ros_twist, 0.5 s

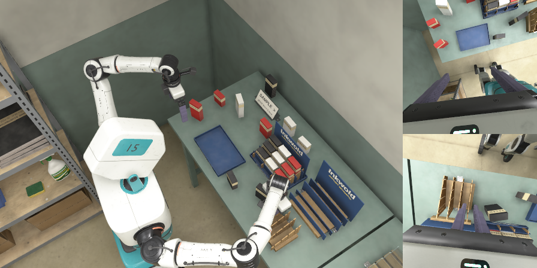R 549 -211 134, 0 0 -100, -12 99 0, 22. L 348 270 412, 0 0 -100, 0 -100 0, 128. Base. Camera 139 -687 1716, 16 51 -84, 91 -41 -8

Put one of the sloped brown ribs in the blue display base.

right_twist: {linear: {x: 0.005, y: -0.003, z: -0.133}, angular: {x: -0.01, y: 0.01, z: 0.02}}
right_gripper: {position: 0.022}
left_twist: {linear: {x: 0.000, y: 0.000, z: 0.000}, angular: {x: 0.00, y: 0.00, z: 0.00}}
left_gripper: {position: 0.128}
cmd_vel: {linear: {x: 0.000, y: 0.000}, angular: {z: 0.000}}
